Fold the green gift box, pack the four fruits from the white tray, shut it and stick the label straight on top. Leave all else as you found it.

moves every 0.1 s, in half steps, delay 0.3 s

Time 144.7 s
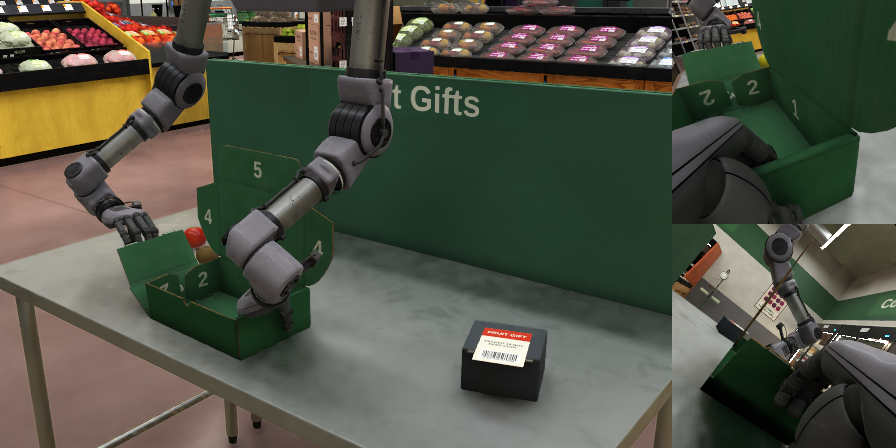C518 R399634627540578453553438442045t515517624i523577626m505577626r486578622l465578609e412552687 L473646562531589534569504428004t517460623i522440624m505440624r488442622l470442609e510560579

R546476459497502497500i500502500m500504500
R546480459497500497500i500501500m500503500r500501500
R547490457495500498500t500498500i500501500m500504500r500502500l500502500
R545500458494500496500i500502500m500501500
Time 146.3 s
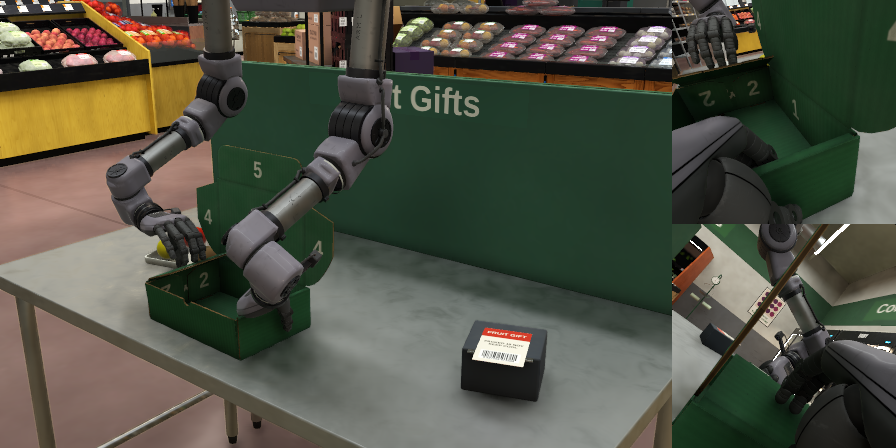C518 R425631603542577452551436442052t515514624i524581625m505581625r486580622l465581609e435558680 L473646562531589534569504428004t517460623i522440624m505440624r488442622l470442609e510560579

R502524495541482531500t502527494i499485498m500490499r500496500l501496500
R500524496532490526500t501515497i499490499m500493499
R502524495521496519500t500506499m500494499r500495500l501496500
R503528497515498515500t499502500 L502510504
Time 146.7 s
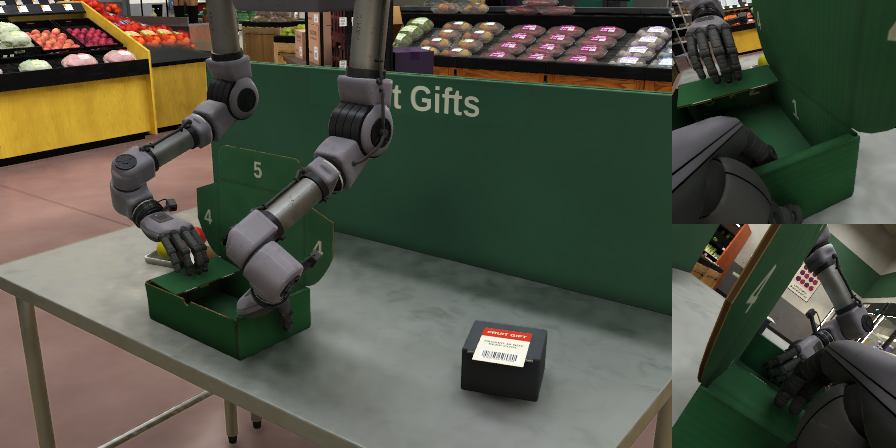C518 R425636603529594480569465436033t516528623i523574625m505577625r487575622l466576609e444559672 L473646561531589534569504428004t517460623i522440624m505441624r488442622l470442609e510560579

R501534497515500515500t499505499i499491498m500495499r500497500l501497500
R497540503514500518500t500508499i500493499m500496500r500496500l501495500
R494542507511500521500t500510498i500493499m500496500r500496500
R494538507508500520500t500509498i500493499m500497500r500496500l501496500
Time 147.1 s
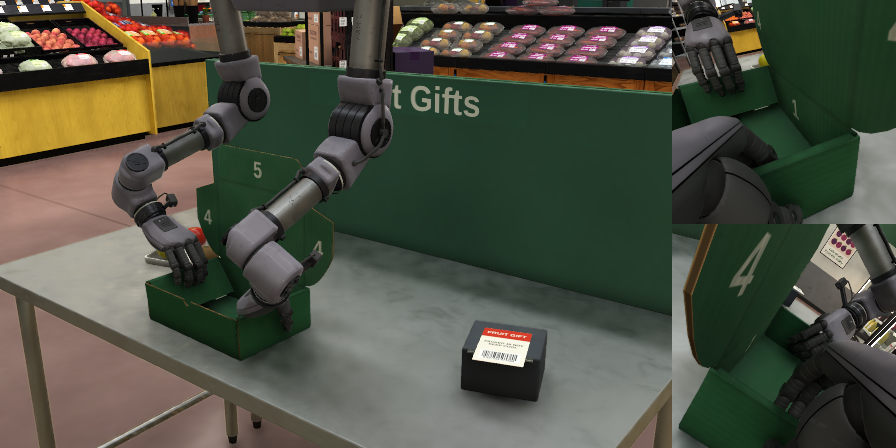C518 R424641603517598494573483434023t516531622i522568624m505571624r487571622l467572609e449559665 L473646561531589534569504428004t517460623i522440624m505441624r488442622l470442609e510560579

R493538509508500518500t501511497m500496500r500497499
R492536512t501512496i499490498
Rt501513496i499489498m500495500
Rt501514495i499488498r500498500l500499500
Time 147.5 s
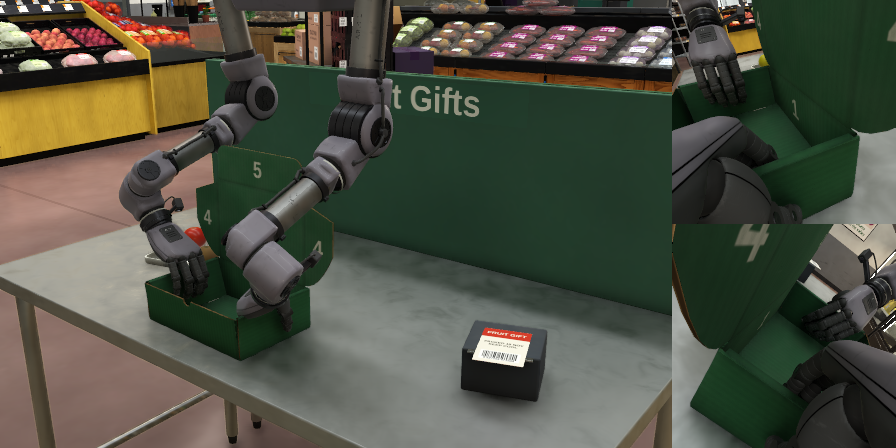C518 R423646603504600499574496433020t516534622i522569624m505570624r487569621l468567609e454558662 L473646561531589534569504428004t517460623i522440624m505440624r488442622l470442609e510560579

R493530514t502515495
R493528514t502516495i499487498m500494500
Rt502517494
R493528514503502501500t502518493i499486497m500493499l500498500
R493526514
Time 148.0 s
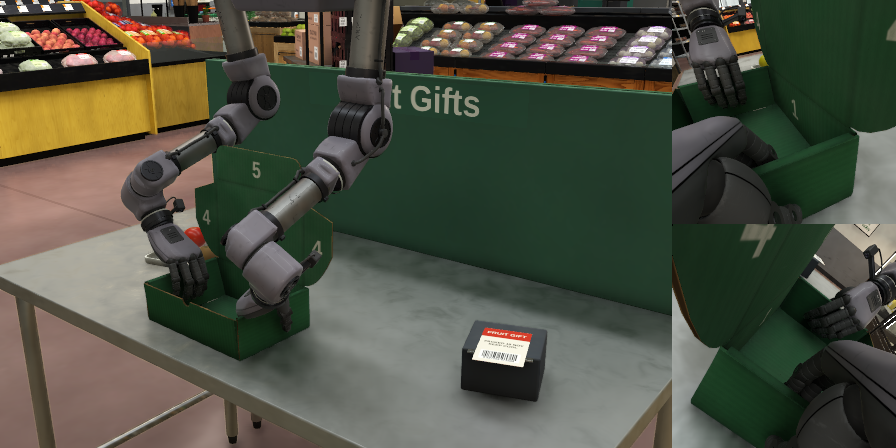C518 R423645603503600499574497433020t516534622i523569624m505570624r487569621l468567609e454558662 L473646561531589534569504428004t517459623i522439624m505440624r488442622l470442609e510560579

R493526514502500499500t502520493i499485497r500497499
R493526514499500498500
R493524514498502496500t502521491i499483496m500492498
R493524514498502496500t503522491
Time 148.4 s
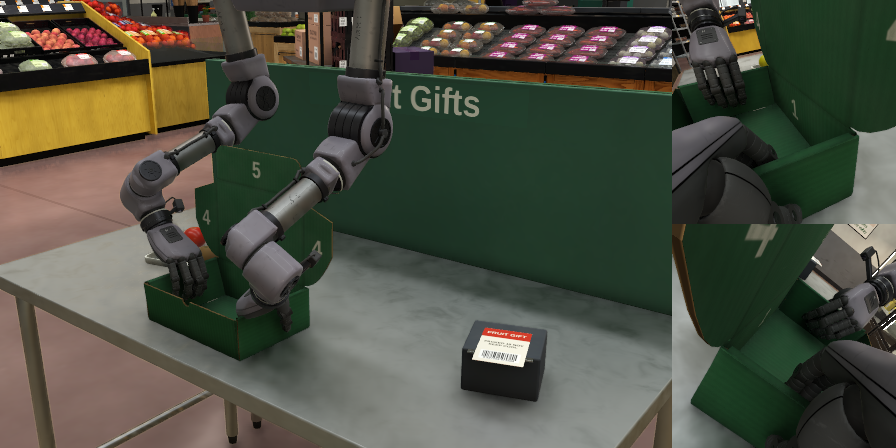C518 R423645603505600497574494433020t516535621i523569624m505570624r487570621l468567610e453559663 L473646561531589534569504428004t517459623i522439624m505440624r488442622l470442609e510560579

R495524513498500496500
R495524513498500496500t503523490i498481495m500490498
hold
Rt503524489i498480495
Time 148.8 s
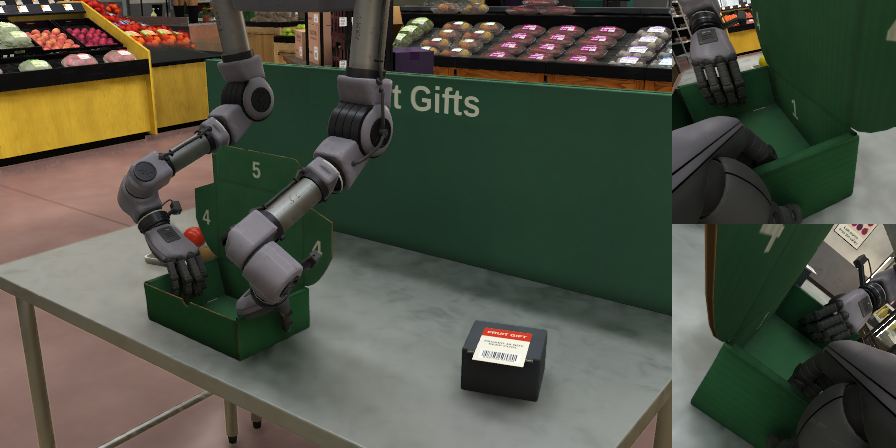C518 R423646603510599493574488434019t516536621i523570624m505571624r487570621l468568610e450559664 L473646561531589534569504428004t517459623i522439624m505440624r488442622l470442609e510560579

hold
Rt503525488i498479494m500489497
R496522510
R495516509
R495510509501500502500
R492504508500500500500
R492500506
R491500504500502500500
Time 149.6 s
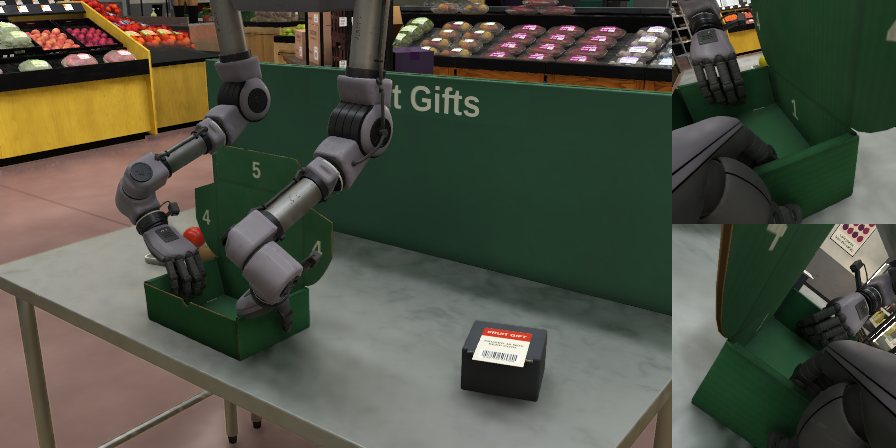C518 R422646604511599492574486434018t515537621i523570625m505571624r487571621l468568610e449559665 L473646561531589534569504428004t517459623i522439624m505440624r488442622l470442609e510560579

hold
R492500506498500501500
R493500505497500499500
hold
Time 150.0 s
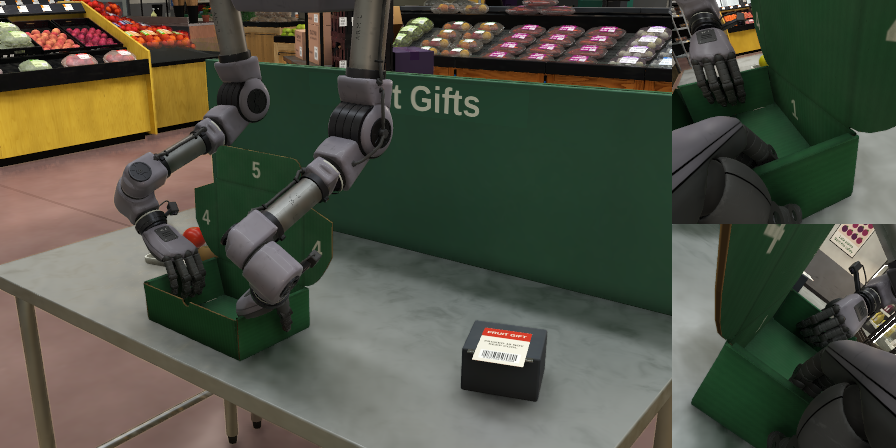C518 R422645604513599492574485434017t515538621i523569625m505570625r487570621l468568610e448559665 L473646561531589534570504428004t516459623i522439624m505440624r488442622l470442609e510560579

hold
Rt504527487i498477493m500487497r500496499
R493500505501500502500t502517493i499486497m500492498r500497500l500498500
R495500504504500505500t500503499i500498499m500499499r500499500l500499500
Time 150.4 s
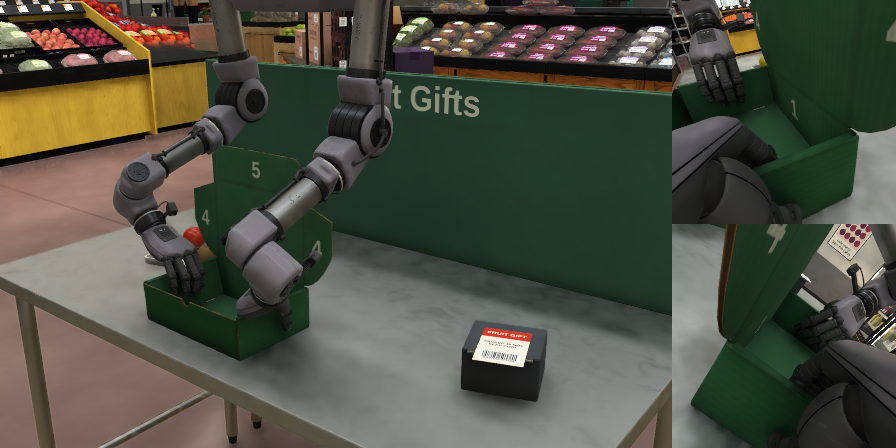C518 R422645604513599491574484435017t515537621i522569625m505570625r487570621l468568610e447559665 L473646561531589535570504428004t516459623i522439624m505440624r488442622l470442609e510560579

R499500503508502508500t500499500i500501500m500501500r500501500l500501500
R499500503510502509500i500501500m500501500r500502500l500501500
R501500502510500509500t500499500i500501500m500501500l500501500
R503502501509500507500t500499500m500501500r500502500l500502500
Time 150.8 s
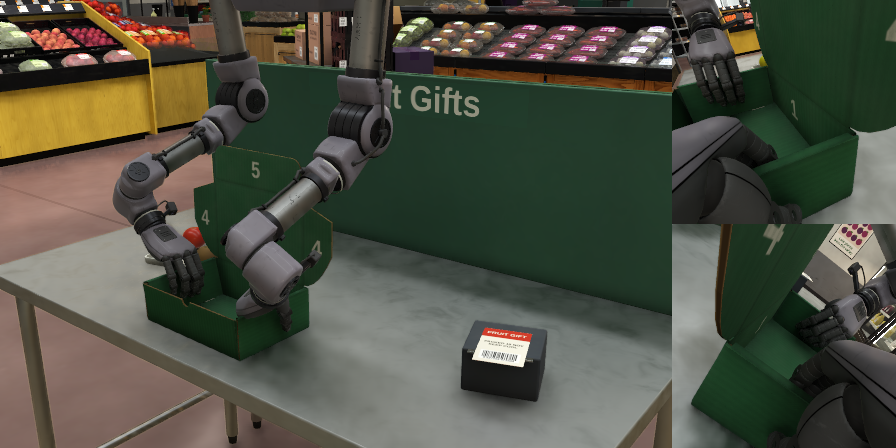C518 R422645604512599493574487434018t515537621i523570625m505570625r487570622l468568610e449559664 L473646561531589535570504428004t516459623i522439624m505440624r488442622l470442609e510560579

R504502500509500507500t500496500i500503500m500504500r500504500l499504500
R504502498509500507500t500486502i501508500m500509500r499508500l498509500
R504504498507500506500t500482503i501513500m500513500r499510500l498510500
R502510499504500505500t500484502i501512499m500511499r499507500
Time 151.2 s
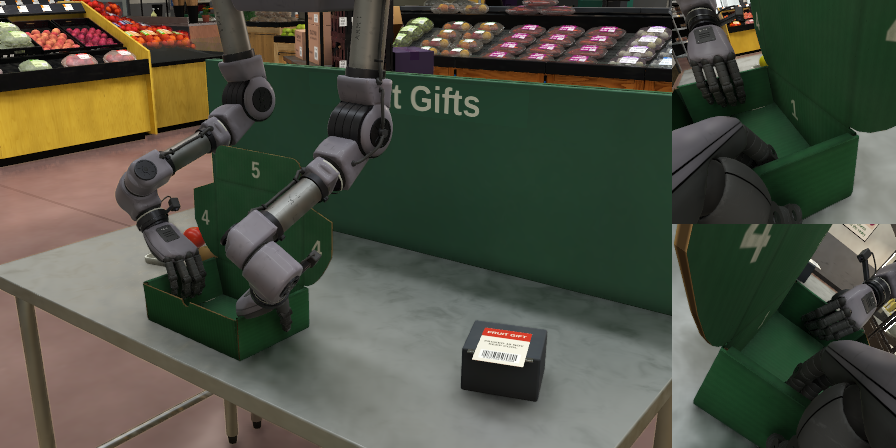C518 R422645604506600501574496433022t515535621i523572625m505573625r487573622l467570610e453559661 L473646561531589535570504428004t516459623i522439624m505440624r488442622l470442609e510560579

R500516500503500503500i501509499m500508499r500503500
R500518500t500495500i500501500m500500501
R501516502503500501500i500496501m500496501
Ri499494501m500494501
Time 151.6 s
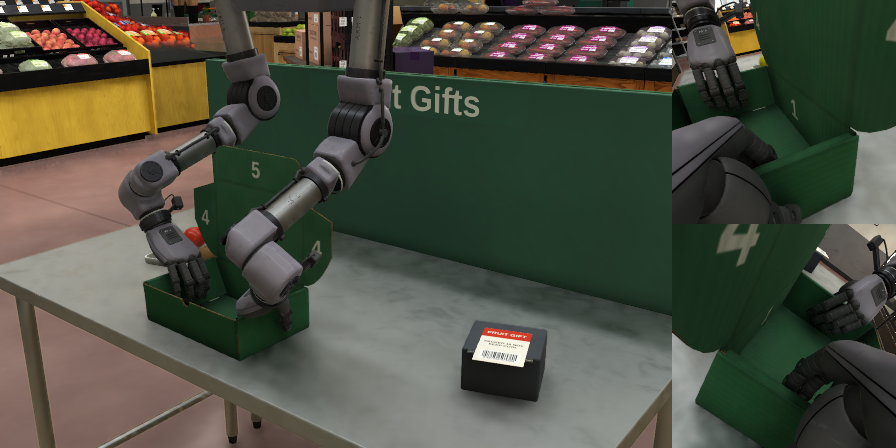C518 R423646604502600505574502433054t515517624i524586625m505586625r486583621l465581610e454558659 L473646561531589535570504428004t516459623i522439624m505440624r488442622l470442609e510560579

Ri499495501
Rt500501501i500499500m500499500r500499500l500501500
Rt500504501m500501500r500496500l500498500
Rt500504500r500495500
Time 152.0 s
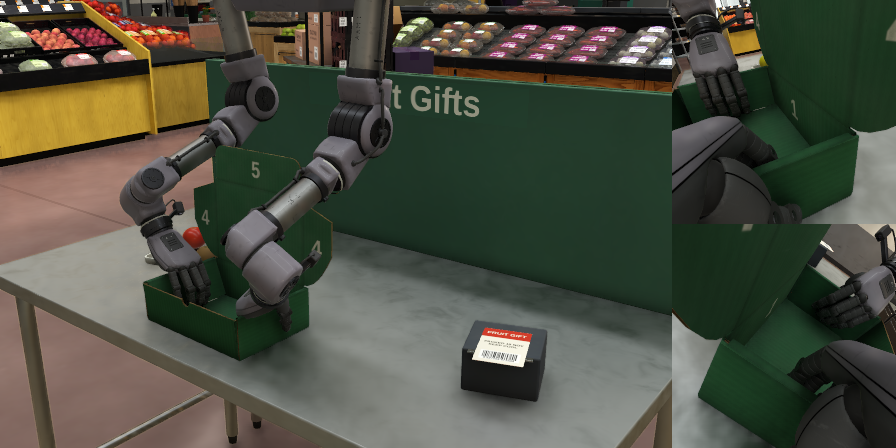C518 R423649604501600506575503433055t515514624i524583625m505584626r486583622l465581610e454559658 L473646561531589535570504428004t516459623i522439624m505440624r488442622l470442609e510560579

Rt500504500r500499500
Rt500504500r500501500l501497500
Rt500504500
Rt500504500l501497500
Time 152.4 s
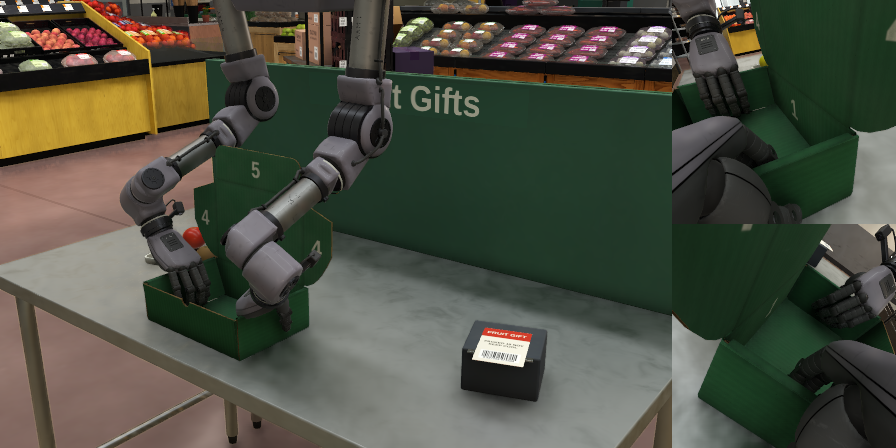C518 R423649604501600506575503433051t515517625i524583625m505584626r486581622l465579610e454559658 L473646561531589535570504428004t516459623i522439624m505440624r488442622l470442609e510560579

Rt500504500
Rt500504500l500502500
Rt500504500
Rt500504500
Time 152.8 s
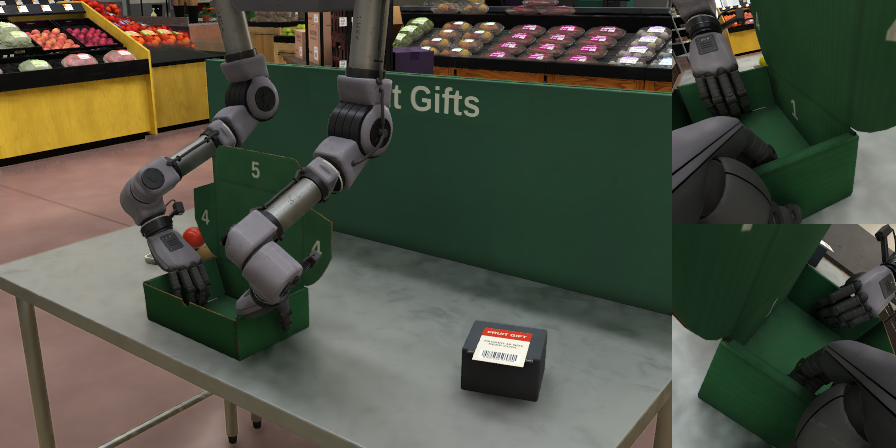C518 R423649604501600506575503433047t515522625i524583625m505584626r486582622l466577610e454559658 L473646561531589535570504428004t516459623i522439624m505440624r488442622l470442609e510560579

Rt500504500l500502500
Rt500504500
Rt500504500l500502500
Rt500503500l500502500
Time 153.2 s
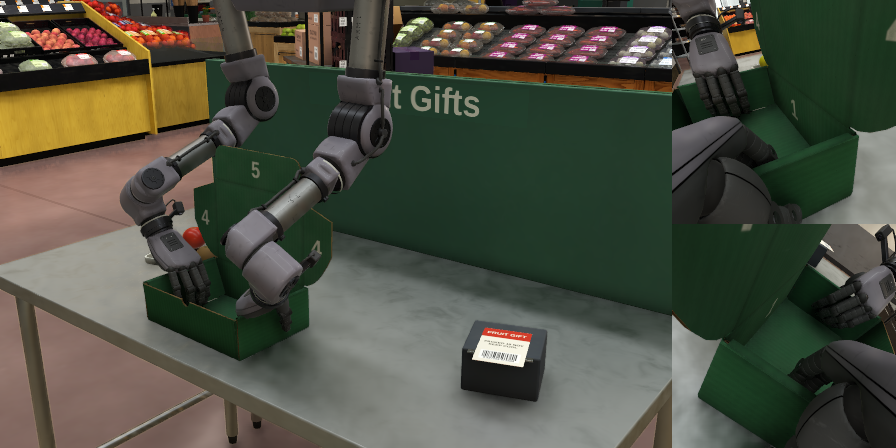C518 R423649604501600506575503433042t515527625i524583625m505584626r486582622l465579610e454559658 L473646561531589535570504428004t516459623i522439624m505440624r488442622l470442609e510560579

Rt500503500
Rt500503500l500502499
Rt500503500
Rt500503500l500502500
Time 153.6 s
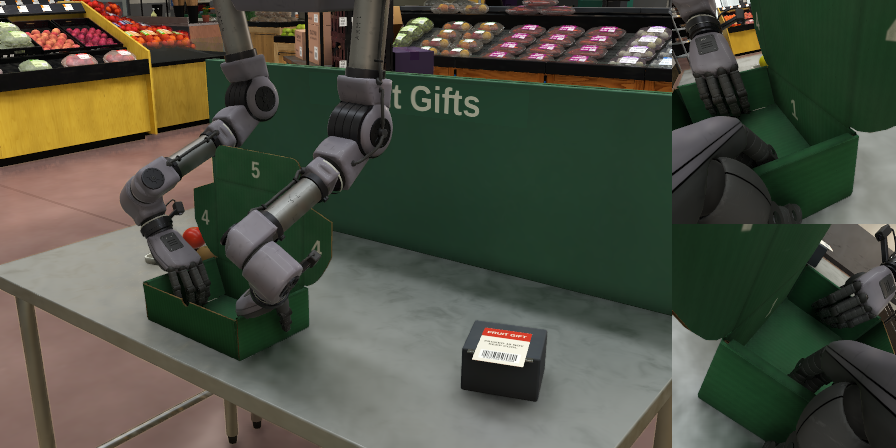C518 R423649604501600506575503433037t515531625i524583625m505584626r486582622l465581610e454559658 L473646561531589535570504428004t516459623i522439624m505440624r488442622l470442609e510560579

Rt500503500
Rt500499500l500499500
Rt501511496i499493500m500496499r500498500l500499500
Rt503525488i499485498m500491498r500496500l500499500
Rt505536480i498478496m500488497r500494499l500498500
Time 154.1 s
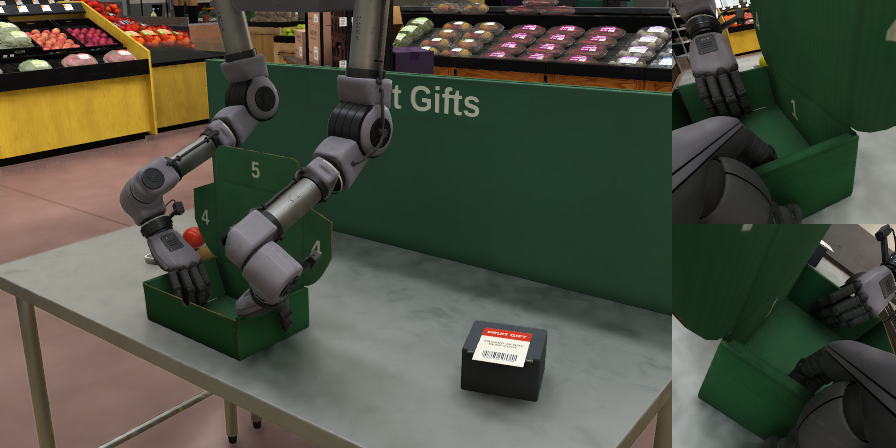C518 R422649604501600506575503433034t515534625i524583625m505584626r486583622l464584610e454559658 L473646561531589535570504428004t517459623i522439624m505440624r488442622l470442609e510560579

Rt505532482m500492498r500494499
Rt505531483i499481497m500492499r500495500l500498500
Rr500496500l500498500
Ri499484497r500496500l500498500
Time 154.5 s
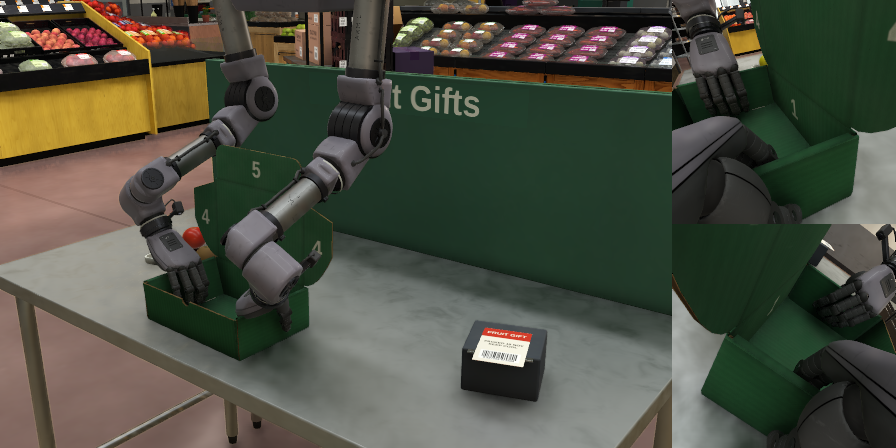C518 R422649604501600507575504433022t515541622i523577625m505578624r486578621l465581609e453559658 L473646561531589535570504428004t517459623i522439624m505440624r488442622l470442609e510560579

Rr500496500l500498500
R507500495497500499500r500499500l500498500
Rt505529484i499487497r500502500l500498500
Rt505531484i499484496m500494499r500496499l500498500
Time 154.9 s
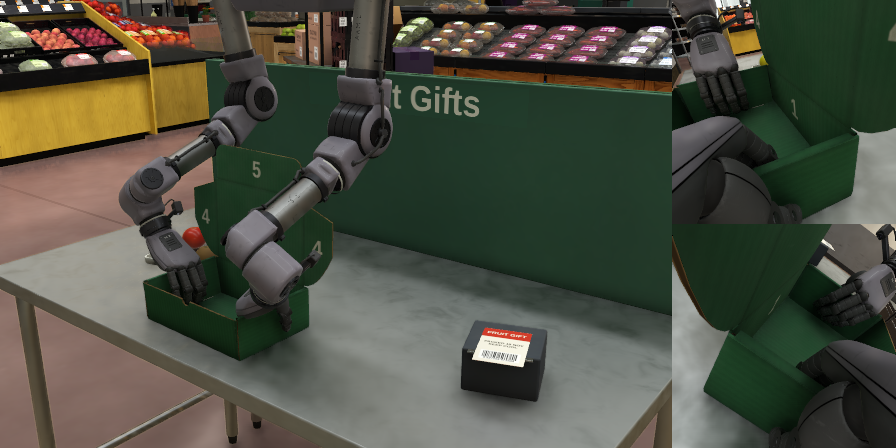C518 R422649605501600507575504433016t515542622i523573625m505575624r487575621l465579609e453559658 L473646561531589535570504428004t517459623i522439624m505440624r488442622l470442609e510560579

Rl500498500
Rl500498500
Rr500497500l500498500
R511498491496500495500r500497500l500498500
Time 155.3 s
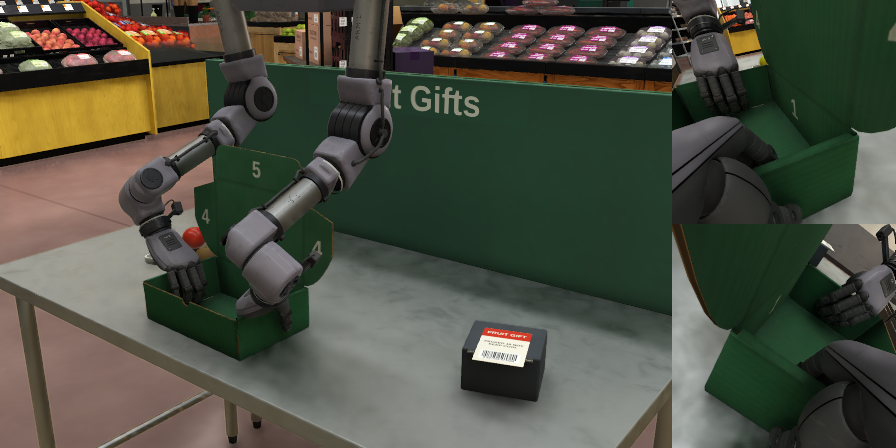C518 R421649605501600506575504434014t515544622i523572625m505573624r487573621l466577609e453559659 L473646561531589535570504428004t517459623i522439624m505440624r488442622l470442609e510560579

R510498492492500492500t505527484r500499500l500498500
R508498492492500490500t505526485r500503501l500498500
R506496493491500489500t506528484i499487496m500496499r500496500l500498500
R508496492491500489500t506527485r500496499l500498500
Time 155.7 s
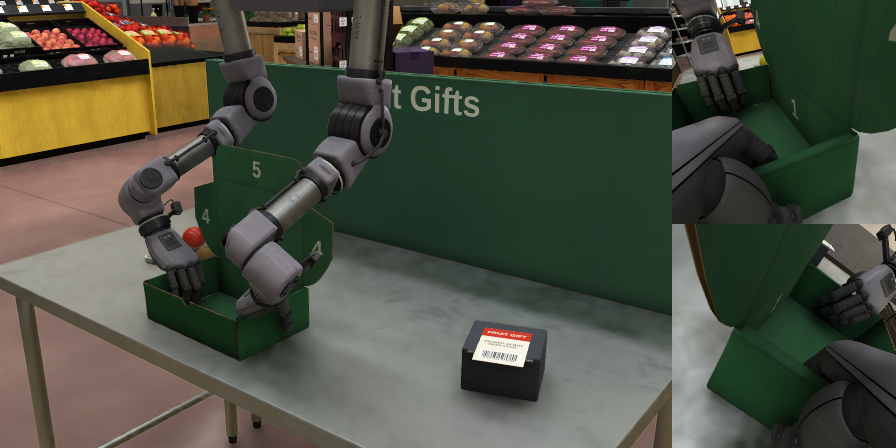C518 R421649605502600505575502434007t515547621i522568624m505570623r487570621l466574609e452559660 L473646561531589535570504428004t517460623i522440624m505441624r488442622l470442609e510560579

R506498493491500489500r500495499l500498500
R504498494491502489500r500499500l500498500
R504496494491502489500t505528484l500498500
Rr500501500l500498500
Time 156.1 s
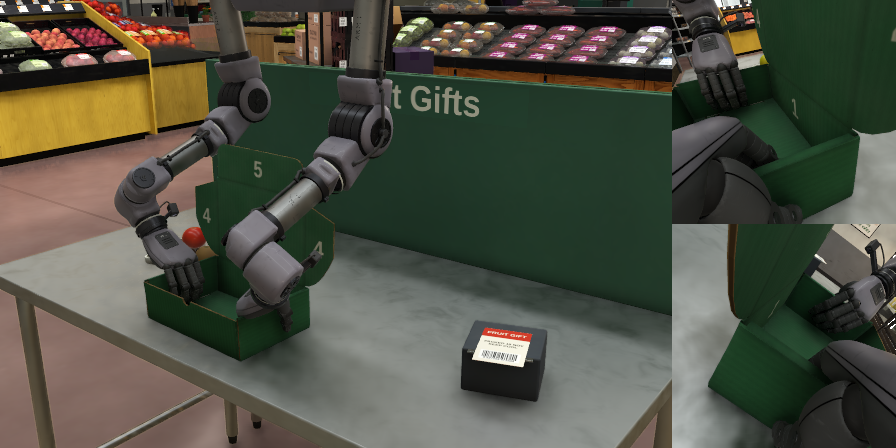C518 R421649605508600500575494434004t515548621i522566624m505568623r487568621l467573609e448560662 L473646561531589535570504429004t517460623i522440624m505441624r488442622l470442609e510560579

R502496495493504494500l500498500
Rl499498500
Rr500498500l499498500
Rt505524487i500491497l499498500
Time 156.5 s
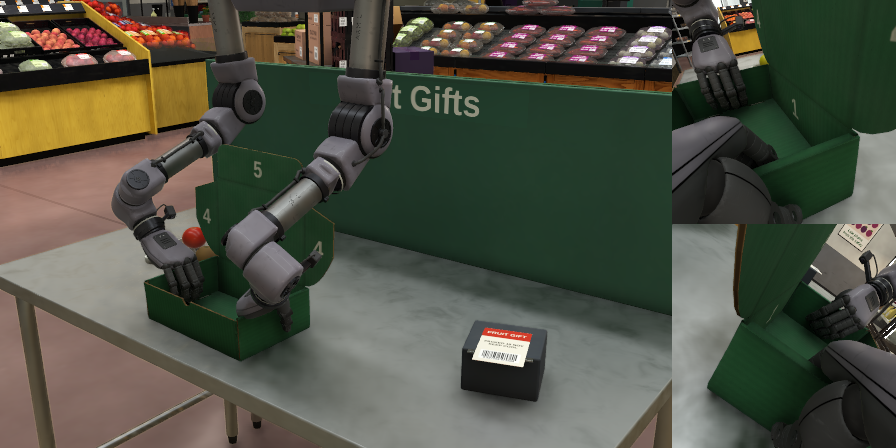C518 R421649605511599498576490435004t515547622i522566624m505567623r487568621l467573609e446560662 L473646561531589535570504428004t517460623i522440624m505441624r488442622l470442609e510560579

R504496494498504496500t502511496i500496499m500499500r500499500l500499500
R506494493504504498500t500499500i500501500m500501500r500501500l500501500
R507492497516504491500t500501500i500500499
R509490501528502480500t500502499i500500499
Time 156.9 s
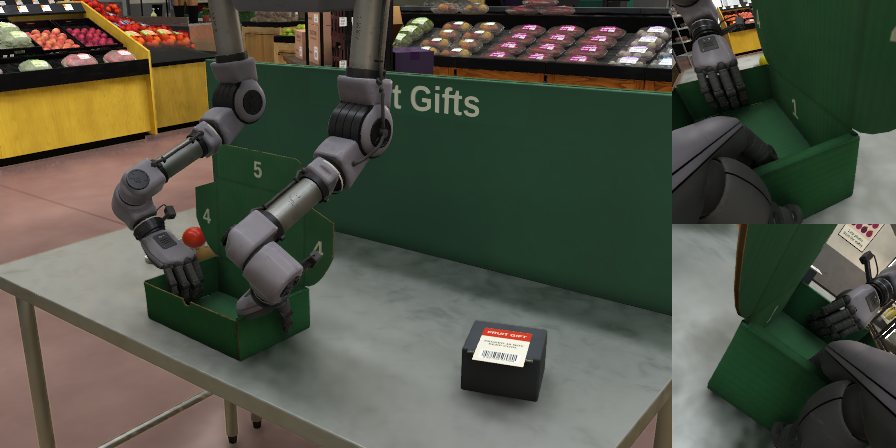C518 R421649605511599498576491435005t515547622i522566624m505567623r487567621l467573609e446560662 L473646561531589535570504428004t517460623i522440624m505441624r488442622l470442609e510560579

R508490503534500473500i500499500m500499500r500499500l500499500
R509490507538498471500t502497501i500505502m500503502r500500501
R509496505532498478500t502496501i500502502m500500502r500497501l501495500
R505502502524498484500i500499502m500498502r500496500l501495500
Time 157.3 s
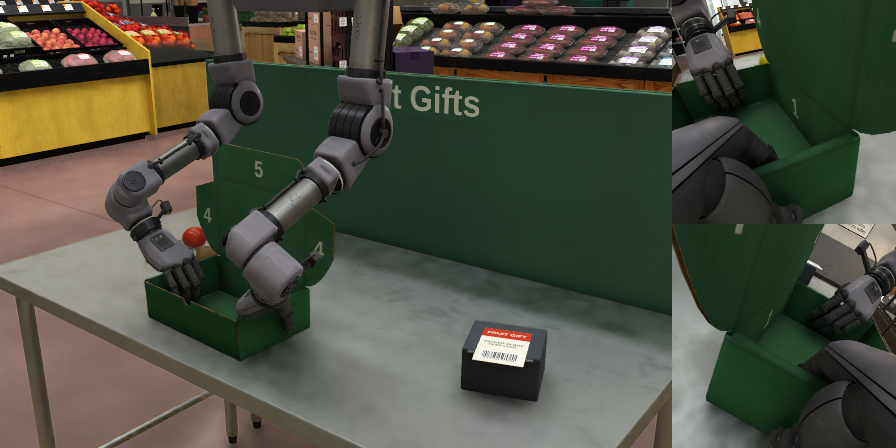C518 R423647606522596516574494433009t513543623i522566623m505568623r487568621l466573609e443560655 L473646561531589535570504428004t517460623i522440624m505441624r488442622l470442609e510560579

R504508505515500489500i500496500m500496500r500494500l501495500
R502516506510500492500i499494500m500495500r500495500l501495500
R503520507510500492500i499494500m500495500r500495500l501496500
R504522509512500493500i500495500m500495500r500495500l501496500
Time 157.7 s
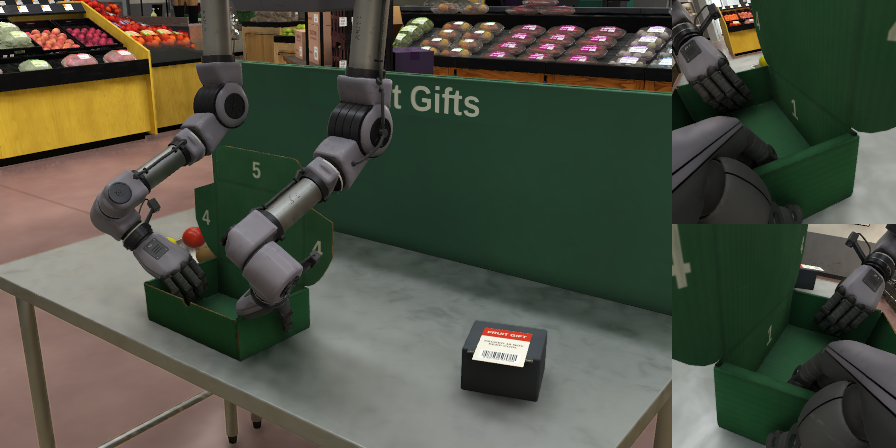C518 R424646607533589532575496434013t515538625i522567626m505567625r488563622l468568609e438560648 L473646561531589535570504428004t517460623i522440624m505441624r488442622l470442609e510560579

R505522511i499494500m500495500r500499500l501496500
R505522511513502490500i499494500m500495500l501496500
Ri500499500m500498500l501496500
R503520514t500507498i500496498m500499499r500498499l501494500
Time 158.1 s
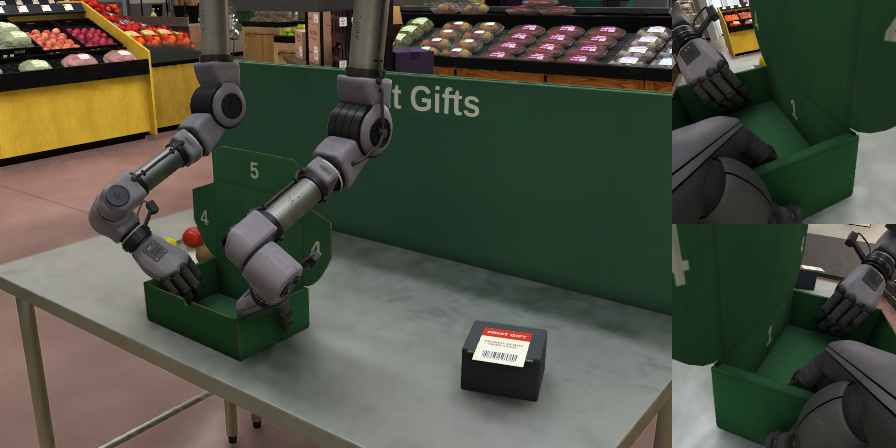C518 R424646606532589531575496434008t515537625i522560626m505561625r488560622l469562609e437560648 L473646561531589535570504428004t517460623i522440624m505441624r488442622l470442609e510560579

Rt500510497i500495498m500499499l501496500 Lt500490496i500505498m500503499r500502499
R503516514t500504499i500498500m500499500r500499500l500499500 L504506505t500496499i500502500m500501500r500501500
R503512512t500499501i500500501m500500501r500501500l500502500 L504502505t500501500i500500501m500499500r500499500
R503508512t500498500i500501500r500501500l500502500 L504496505i500499500l500499500
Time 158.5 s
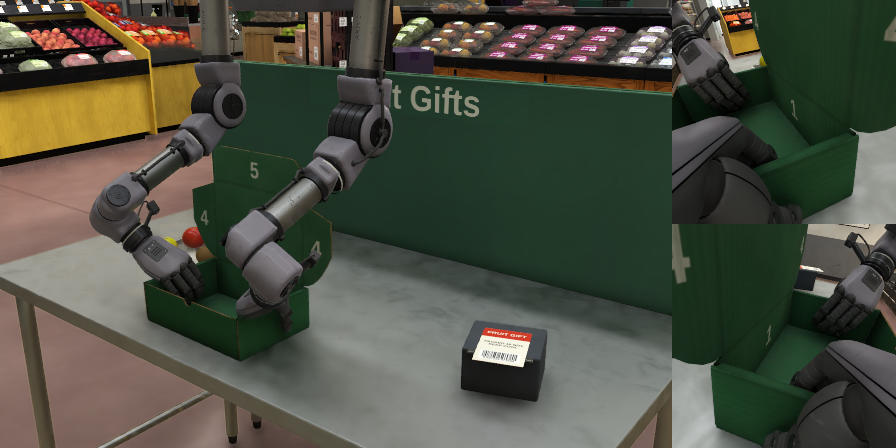C518 R424646606533590530575495434006t515538625i521559626m505560625r488559622l470558609e437560648 L473646561531589535570504428004t517460623i522439624m505441624r488442622l470442609e510560579

R503502512t500498500i500501500m500501500r500501500l500502500 L504492505t500501500r500499500
R503488512i500501500r500502500l500502499 L504480505i500499499m500499500r500499500l500498500
R503472507t500497500i500502500m500503499r500503500l499503499 L503462503t500502500i500498500m500498500r500498500l499497500
R502446504t500494500i501506499m500506499r499506500l499506500 L503442503t500508500i501494500m500494500r499493500l498493500
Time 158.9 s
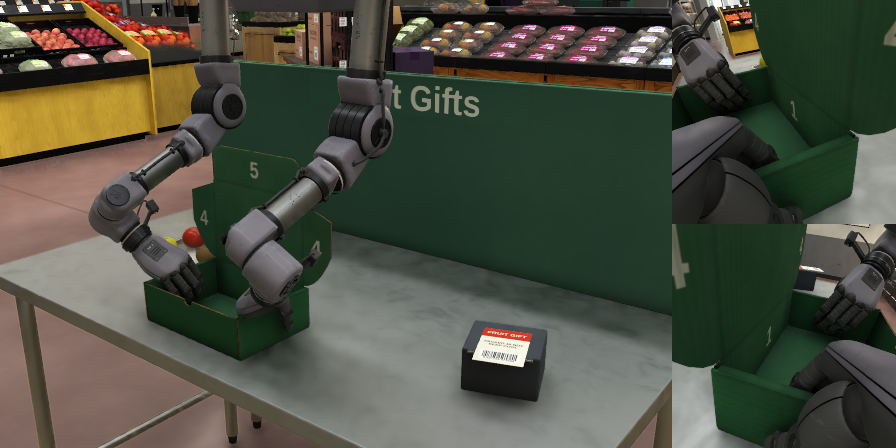C518 R424646607534588532575496434010t515536625i522561626m505561626r488561622l469561610e437560648 L473645562531588535570504429008t516461623i522437625m505439625r488441622l470441609e510561579

R500420500t500491500i501507499m500508499r499507500l498509501 L500422500t499514501i501489500m500490500r499491499l498489500
R500418500t500490499i501508499m500509499r499509500l498511500 L501420502t499514501r499490500l498491500
R500426500t500491500i501507500m500507500r499507500l498509500 L503430503i500495501l499493500
R500452500t500494500i500504500m500503500l499504500 L503454501
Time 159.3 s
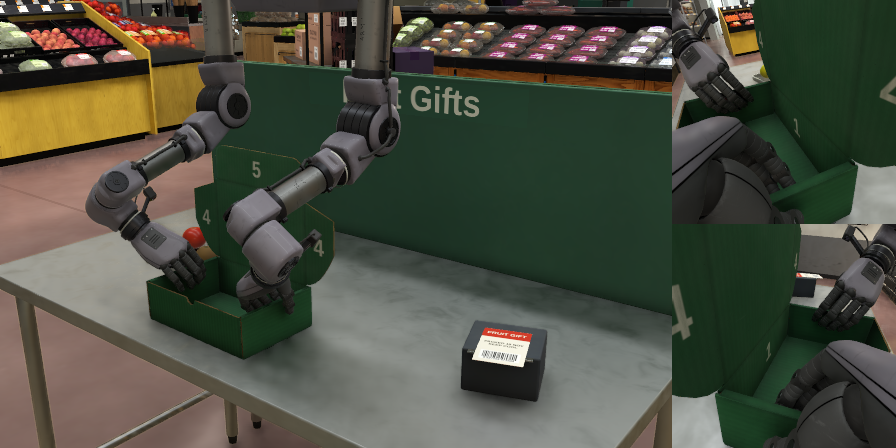C518 R425634608536586536574496433021t515530625i522566626m505567625r487567622l468567609e441560651 L474633562532588535570503429022t516469624i522431625m505432625r488434622l468434609e515561585

R500482500t500497500r500501500 Lt500502500i500502500
Rl500498500 Li500502500
hold
hold
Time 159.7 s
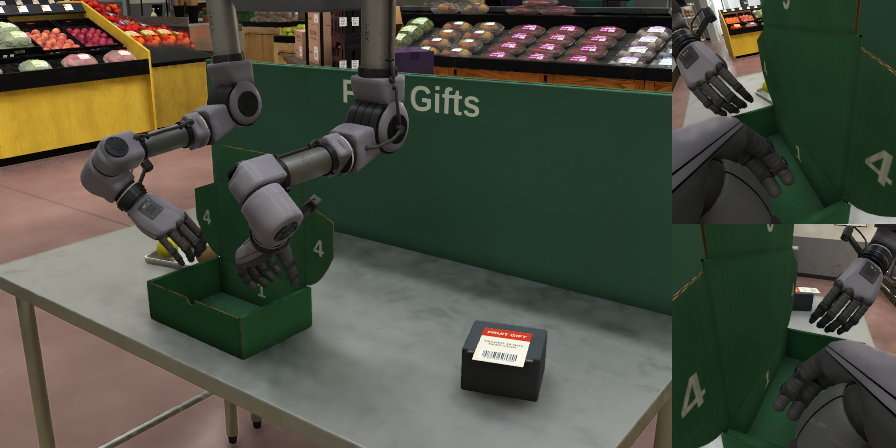C518 R425623608537586536574496433036t515521625i523573625m505573625r487574622l466575609e445560653 L474623562532588535570503429036t515478624i523426625m505428625r487428622l467427609e518560588

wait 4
R476494527494496500500t500497500i500503500m500502500r500502500l500502500 L513500488
R451488559489492500500t500494500i501506500m500506500r499505500l499506500 L525500477
R429484585486492502500t500491500i501509500m500509500r499509500l498507500 L530500473
R420480595483490501500t500489500i501510500m500510500r499510500l499507500 L532500472
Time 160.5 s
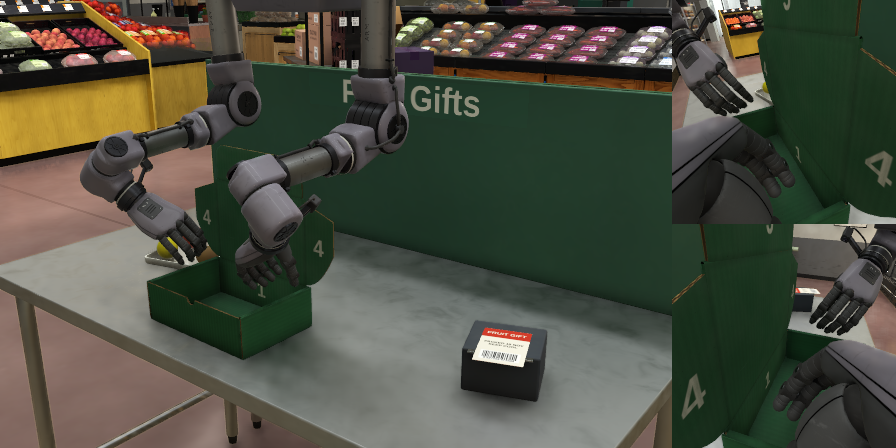C518 R424623608537586536575496434037t515521624i523573625m505573625r487574622l466574609e443560655 L474623562532588536570504429035t515478624i523427626m505428625r487428622l466427609e519561587

R416480601483490501500t500489500i501510500m500510500r499511500l499507500 L535500468
R420480600482490499500t500491500i501508500m500508500r499508500l499506500 L538502465
R425480602480488499500 L543502458
R439482599480488499500 L543500458
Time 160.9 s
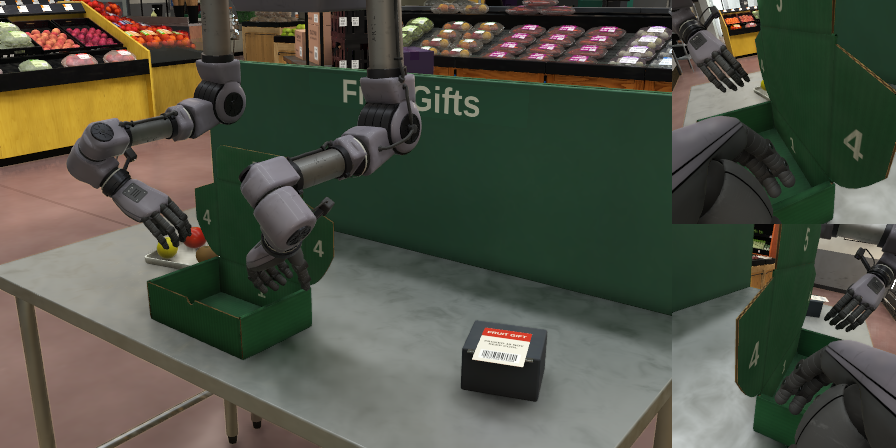C518 R409619626534590528579489440058t515510625i524584626m505584625r486584622l465582609e428558678 L481623556532588536570504428035t515478624i523427625m505428625r487428622l466427609e526560581

R473488587480490499500l500502500 L543500458
R513494573480490499500l499503499 L543500458
R560500557481488501500 L546500459
R596506545481488501500 L546500459
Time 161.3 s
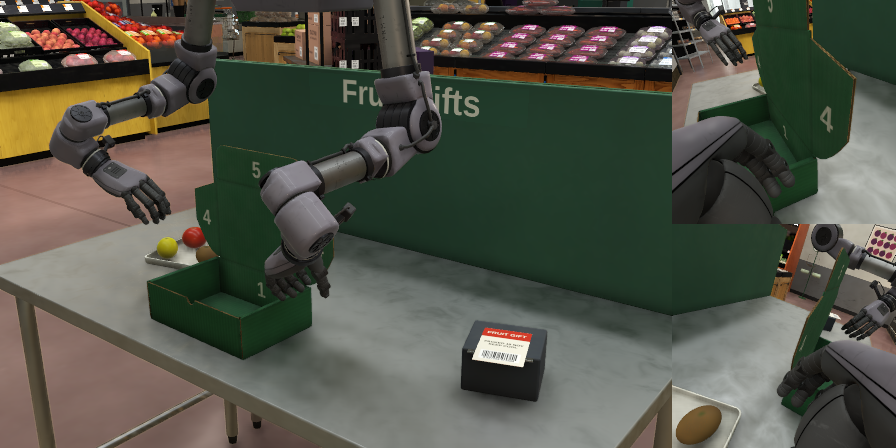C518 R394615647532593518584481449071t515503625i524590626m505590625r485590622l463587609e412546701 L490623547532588536570504429035t515478624i523427625m505428625r487428622l466427609e534558572

R618510536480488499500 L544500460
R624512529480490499500 L540500462
R625512526480490499500 L535500464
R623510525483490501500 L531500470
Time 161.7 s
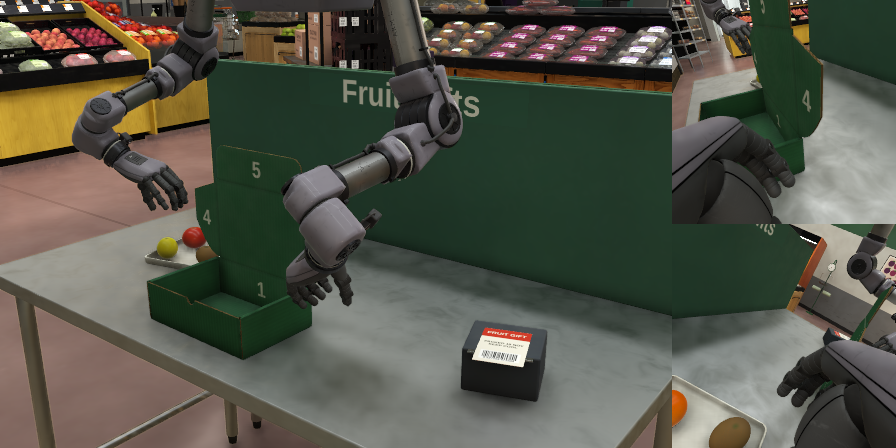C518 R409616659530595506588475460072t515503625i524590626m505590625r485590622l463588609e421537716 L500623538532588536570504429035t515478624i523427626m505428625r487428622l466427609e541555563

R609508524485490500500 L530500473
R587508518487492499500 L531500474
R549504510 L517500482
hold
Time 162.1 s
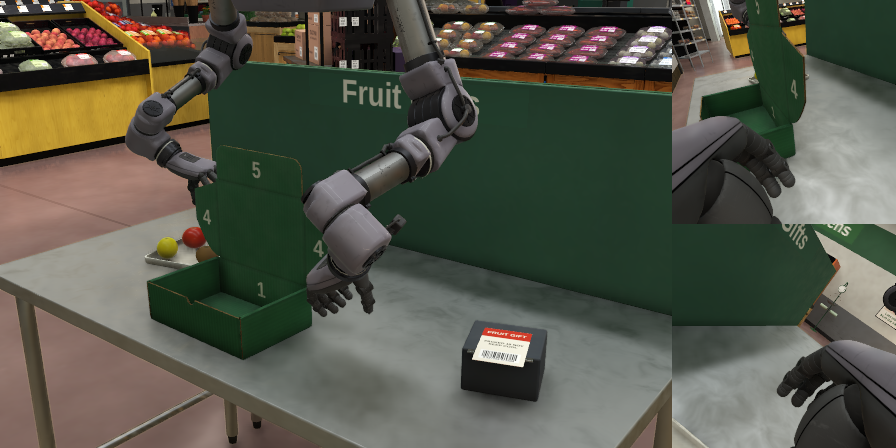C518 R436618664529595495591471471072t515503625i524590626m505590625r485590622l463588609e443533720 L507623531532588536570504429035t515478624i523427625m505428625r487428622l466427609e544552557

R498500501
hold
B500500501
B499499507
